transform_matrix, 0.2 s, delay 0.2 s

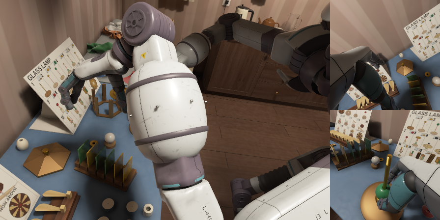R 661 -194 823, -11 41 -90, 96 28 1, 28, tips 21 25 153, 22 89 154, 9 56 79. L 770 127 1112, 0 0 -100, -100 0 0, 119, tips 22 14 152, 30 -130 154, 6 -130 154. Base. Camera 618 588 1481, -4 -79 -61, -99 -5 14
right matrix: -0.257 0.960 -0.111 0.661 0.866 0.280 0.414 -0.194 0.428 0.011 -0.904 0.823; gripper: 0.028; thumb: 0.021 0.025 0.153; index: 0.022 0.089 0.154; middle: 0.009 0.056 0.079
left matrix: 0.000 -1.000 0.000 0.770 -1.000 0.000 0.000 0.127 0.000 0.000 -1.000 1.112; gripper: 0.119; thumb: 0.022 0.014 0.152; index: 0.030 -0.130 0.154; middle: 0.006 -0.130 0.154
base: 0.000 0.000 0.000

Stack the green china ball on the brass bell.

right matrix: -0.257 0.961 -0.106 0.661 0.867 0.278 0.414 -0.194 0.427 0.014 -0.904 0.817; gripper: 0.013; thumb: 0.022 0.032 0.152; index: 0.023 0.082 0.154
left matrix: 0.000 -1.000 0.000 0.769 -1.000 0.000 0.000 0.127 0.000 0.000 -1.000 1.112
